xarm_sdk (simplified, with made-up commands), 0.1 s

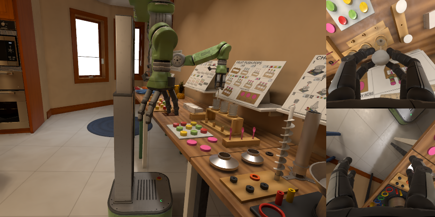R 67 -603 238, 0 0 -100, 71 70 0, 126, tips 18 -74 147, 18 74 147, -18 74 147, -18 -74 147. L 514 1 268, 0 0 -100, 22 98 0, 25, tips 19 21 147, 18 -20 146, -18 -21 146, -18 21 146. Base. Camera 18 -1222 415, 9 97 -24, 100 -8 5
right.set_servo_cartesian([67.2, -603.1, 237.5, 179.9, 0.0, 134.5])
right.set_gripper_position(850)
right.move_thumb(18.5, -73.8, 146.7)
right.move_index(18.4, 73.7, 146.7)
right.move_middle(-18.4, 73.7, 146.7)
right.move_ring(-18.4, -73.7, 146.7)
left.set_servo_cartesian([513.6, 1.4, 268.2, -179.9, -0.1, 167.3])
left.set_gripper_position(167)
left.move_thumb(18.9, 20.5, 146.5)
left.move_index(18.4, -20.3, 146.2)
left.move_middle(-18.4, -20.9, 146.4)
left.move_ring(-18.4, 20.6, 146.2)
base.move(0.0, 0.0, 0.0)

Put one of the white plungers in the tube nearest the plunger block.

right.set_servo_cartesian([67.3, -603.1, 237.5, 179.9, 0.0, 134.5])
right.move_index(18.4, 73.6, 146.7)
right.move_middle(-18.4, 73.6, 146.7)
left.set_servo_cartesian([510.9, 2.1, 232.6, -179.9, -0.1, 167.3])
left.set_gripper_position(66)
left.move_thumb(18.7, 16.5, 145.4)
left.move_index(18.4, -13.9, 144.2)
left.move_middle(-18.4, -15.4, 145.1)
left.move_ring(-18.4, 14.4, 144.2)
base.move(-0.1, -0.1, 0.0)
